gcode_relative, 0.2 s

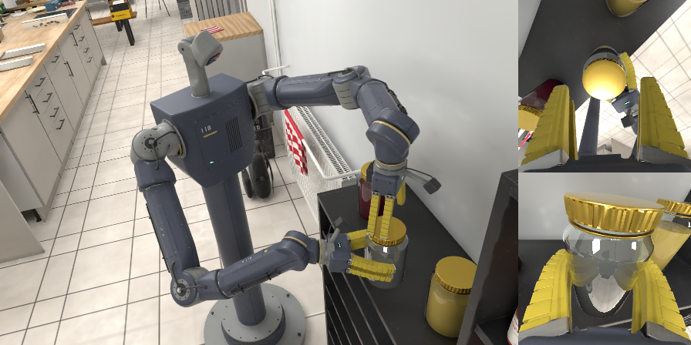R 739 46 1098, 64 75 -17, 76 -65 0, 96. L 734 40 1223, 0 0 -100, 34 -94 0, 104. Camera 1161 -582 1910, -68 45 -58, 62 77 -13

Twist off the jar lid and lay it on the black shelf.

T1 G91 G1 X0.0 Y0.0 Z0.0 A0.0 B0.0 C0.0 S86.3
T2 G91 G1 X0.9 Y0.3 Z-18.1 A0.0 B0.0 C0.0 S104.1
